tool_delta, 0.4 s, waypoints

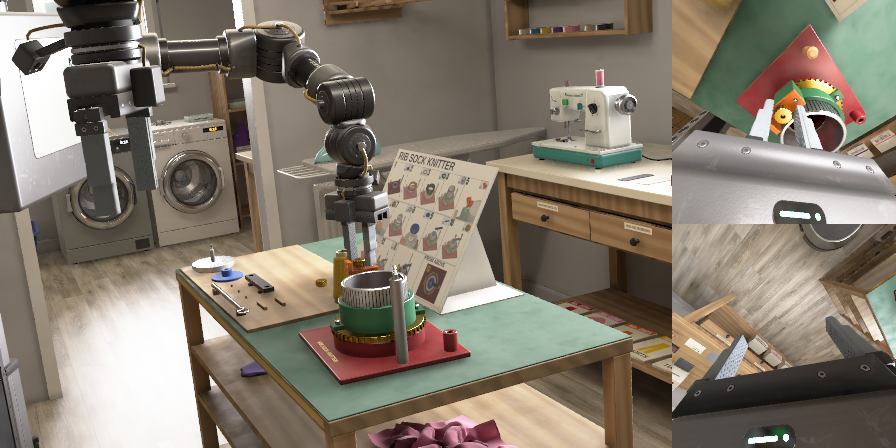R -214 130 821, 0 100 0, 8 0 100, 110. L 5 412 1531, 0 100 0, 79 0 -62, 29. Base. Camera 557, -2 22 98, 99 10 0

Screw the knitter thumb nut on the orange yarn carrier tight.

R500500500 L500499500500500466471 B500500500
